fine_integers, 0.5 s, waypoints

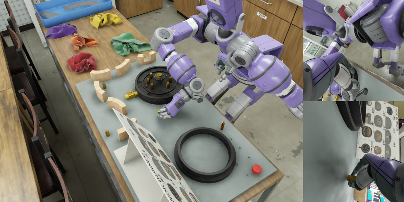R 543 81 35, 50 -61 -61, 77 64 0, 6, tips 15 32 124, 16 60 125, 7 45 63, -10 43 56. L 295 181 238, 22 -13 -97, 46 89 -2, 15, tips 15 -26 125, 15 -68 125, 7 -43 74, -10 -40 66. Base. Camera 934 775 967, -31 -62 -73, -87 49 -4
54291,8051,3534,9722,20566,-4713,553,1532,3221,12429,1593,6029,12508,670,4518,6294,-1001,4328,5550,29521,18119,23792,6779,28156,-1164,1514,1468,-2563,12476,1541,-6846,12514,655,-4309,7436,-980,-3985,6600,0,0,0

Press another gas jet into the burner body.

54309,7987,2819,9729,20554,-4723,0,1655,4258,12147,1744,5103,12228,667,4526,6296,-1000,4336,5553,29515,18123,23799,6777,28158,-1167,1497,1457,-2574,12476,1535,-6802,12507,651,-4319,7457,-982,-3984,6610,-1,-2,0
